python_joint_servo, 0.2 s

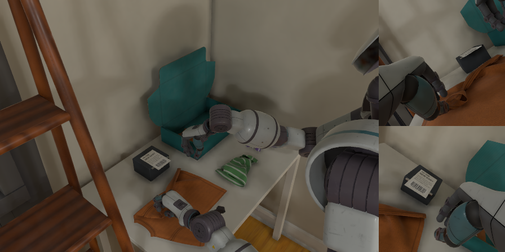R joints 54 19 -44 109 11 -92 45, 696 3 107, 0 0 -100, 100 3 0, 14, tips 22 41 153, 30 76 155, 6 76 155. L joints 5 17 -2 123 -4 -35 21, 614 256 42, 58 0 -82, -82 -2 -58, 10, tips 21 -42 153, 30 -73 155, 6 -73 154. Torso joints 496. Base. Camera 7 776 999, 55 -60 -58, -74 -67 -1
right.servo_j([0.946, 0.326, -0.772, 1.904, 0.196, -1.610, 0.794])
right.gripper.move(0.014)
right.move_thumb(0.022, 0.041, 0.153)
right.move_index(0.030, 0.076, 0.155)
right.move_middle(0.006, 0.076, 0.155)
left.servo_j([0.089, 0.291, -0.034, 2.148, -0.066, -0.616, 0.359])
left.gripper.move(0.010)
left.move_thumb(0.021, -0.042, 0.153)
left.move_index(0.030, -0.073, 0.155)
left.move_middle(0.006, -0.073, 0.154)
torso.move(0.496)
base.move(0.000, 0.000, 0.000)

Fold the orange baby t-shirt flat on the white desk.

right.move_thumb(0.021, 0.041, 0.153)
right.move_middle(0.006, 0.075, 0.155)
left.servo_j([0.086, 0.291, -0.033, 2.152, -0.065, -0.618, 0.359])
left.gripper.move(0.015)
left.move_thumb(0.021, -0.040, 0.153)
left.move_index(0.030, -0.076, 0.155)
left.move_middle(0.006, -0.075, 0.154)
